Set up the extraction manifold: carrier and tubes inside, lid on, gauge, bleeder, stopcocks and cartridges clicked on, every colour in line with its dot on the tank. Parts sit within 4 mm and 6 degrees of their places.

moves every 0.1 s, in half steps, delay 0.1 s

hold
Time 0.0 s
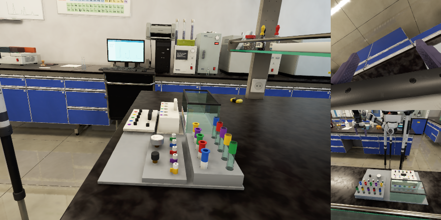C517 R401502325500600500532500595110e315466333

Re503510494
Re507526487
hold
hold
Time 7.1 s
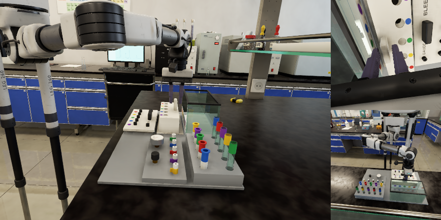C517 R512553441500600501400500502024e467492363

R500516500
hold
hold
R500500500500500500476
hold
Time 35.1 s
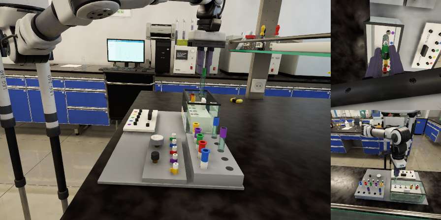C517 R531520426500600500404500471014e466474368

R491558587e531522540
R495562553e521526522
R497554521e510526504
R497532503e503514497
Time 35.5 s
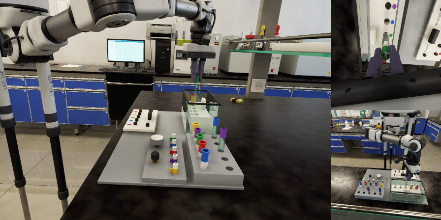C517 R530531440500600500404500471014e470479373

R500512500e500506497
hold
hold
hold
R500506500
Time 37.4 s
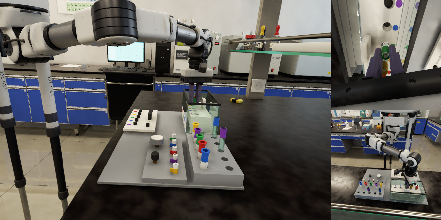C517 R530550441500600500404500471015e472487372

hold
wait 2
R500492500
R501476499
R504452493
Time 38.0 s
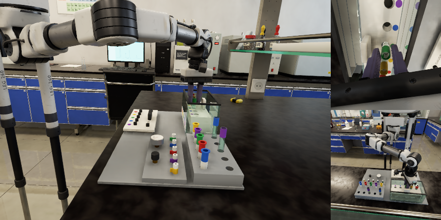C517 R530549441500600500404500471022e472487372

R505432480
R509432457e482464484
R517448428
R520474407
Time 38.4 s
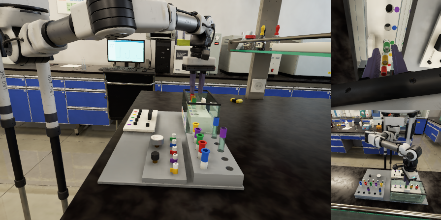C517 R531536435500600500404500471022e468481369

R524496397e470504453
R524512394e470506456
R524522397
R523530401
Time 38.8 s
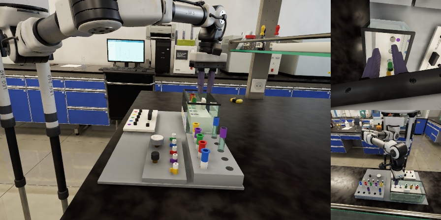C517 R535536414500600500404500471022e462482360

R523536407
R518536421e483516477
R512532446e488514484
R506520470e491508489
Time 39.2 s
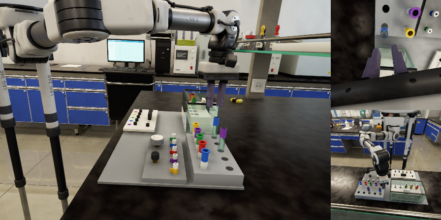C517 R539543397499600500404500471022e459487355

R502510489
hold
hold
hold
hold
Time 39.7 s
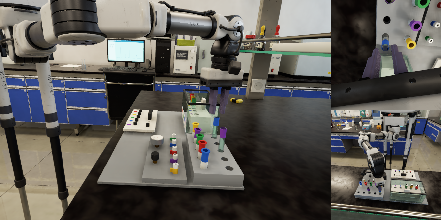C517 R539545394500600500404500471022e459487354

R500522500
R501542499
R501546499
R500530500
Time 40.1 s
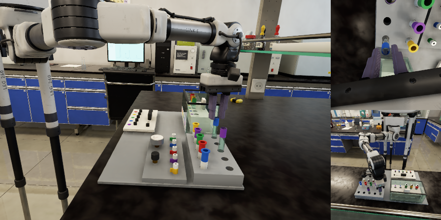C517 R540551394499600500404500471022e459491354

R499514501
hold
hold
R500500500500500500490
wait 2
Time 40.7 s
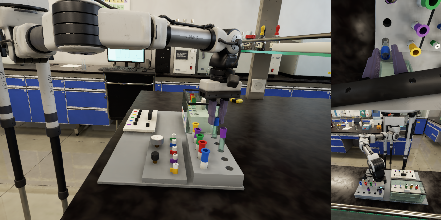C517 R539553394500600500404500471022e459492354

hold
hold
hold
R500498500500500500497
R500482500
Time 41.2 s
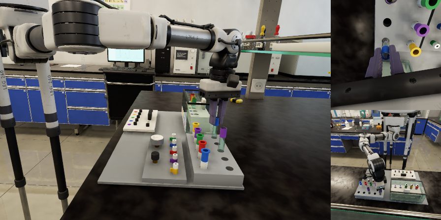C517 R539553394500600500404500471015e459492354

R500462500e496474502
R501432499
R500410500
R498396509e499452513
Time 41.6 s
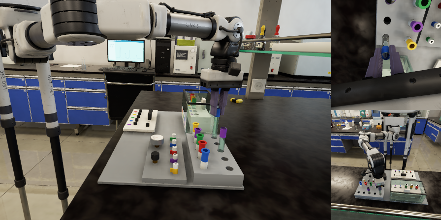C517 R540540394500600500404500471015e459486355

R494396522e499446518
R488404543e505452524
R482420565e507456528
R475448586e511468529
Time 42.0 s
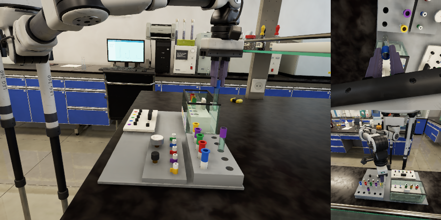C517 R538523400500600500404500471015e459478358

R473476597e515480530
R471506603e521494530
R472528599e523504529
R474552585e522516523
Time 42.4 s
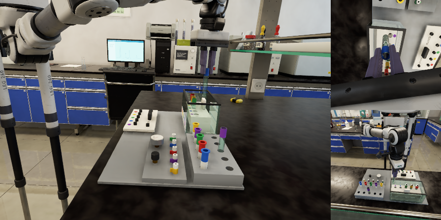C517 R532520422500600500404500471015e463473365

R482566565
R489564536
R496550516
R500528503
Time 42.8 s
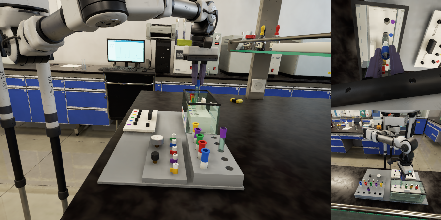C517 R530532431500600500404500471015e467479367

R500510500
hold
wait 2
R500506500
R500514500
